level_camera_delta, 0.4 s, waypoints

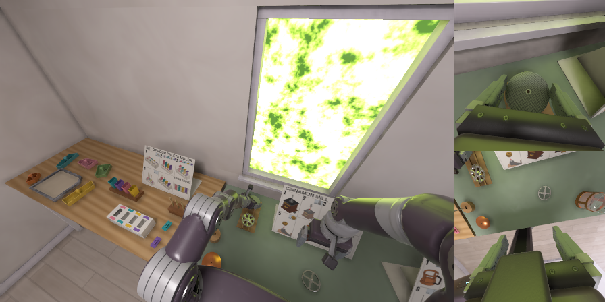R 287 577 196, 0 100 0, 93 0 -37, 94. L 175 925 596, 54 69 48, 66 1 -75, 87. Base. Camera 1862, 0 65 76, 100 0 0

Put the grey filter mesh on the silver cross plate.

R500500500 L516409466499508500496 B500500500
